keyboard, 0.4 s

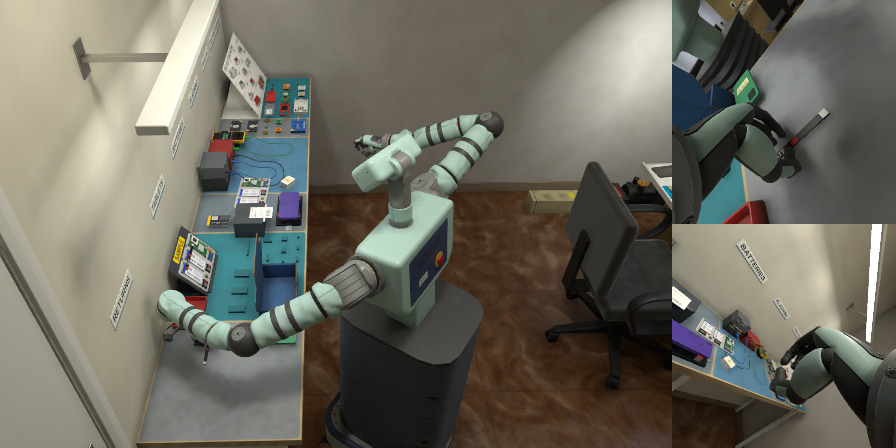R 87 1179 1733, -43 83 36, -77 -55 33, 0, tips 15 30 90, 15 49 92, 6 37 63. L -402 1447 1059, -8 100 0, -100 -8 -4, 9, tips 14 -24 91, 15 -55 92, 6 -36 63. Base. Camera 1450, 0 66 75, 100 0 0

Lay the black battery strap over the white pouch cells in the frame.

R> x1 L> d1 f5
